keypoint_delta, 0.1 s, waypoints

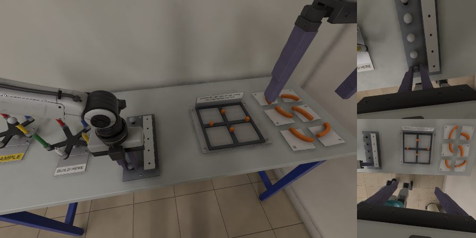R 237 182 226, 0 100 0, 100 0 6, 128. L -156 488 227, 0 100 0, 99 0 16, 21. Base. Camera 515, 0 75 66, 100 0 0

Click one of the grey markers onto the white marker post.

R500500500 L500499501479501495521501502 B500500500
